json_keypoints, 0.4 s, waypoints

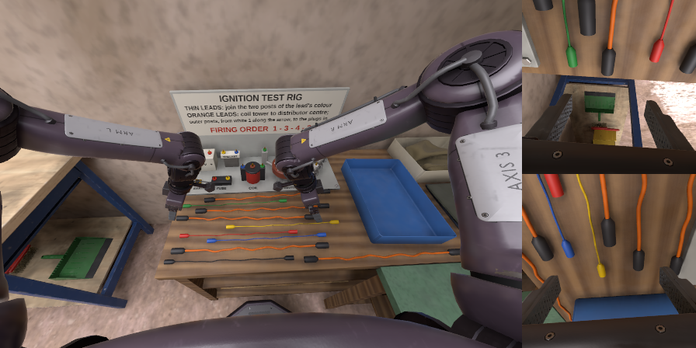R 456 -215 110, -3 -42 -91, 100 -5 -1, 110. L 478 275 111, 2 42 -91, -100 4 0, 80. Base. Head -3 48. Camera 135 -4 645, 66 -4 -75, -6 -100 0
{"right": {"points": [459.4, -164.1, 219.0, 391.5, -211.9, 110.7, 521.3, -218.2, 110.0]}, "left": {"points": [475.6, 224.8, 219.5, 427.6, 277.4, 110.7, 527.4, 273.5, 110.7]}, "base": [0.0, 0.0, 0.000], "head": [-0.058, 0.839]}

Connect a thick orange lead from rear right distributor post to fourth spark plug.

{"right": {"points": [457.6, -164.4, 172.0, 410.9, -213.6, 63.3, 500.8, -217.2, 63.5]}, "left": {"points": [476.9, 224.6, 173.3, 454.4, 276.1, 64.5, 502.9, 274.2, 64.4]}, "base": [0.1, -0.1, 0.000]}
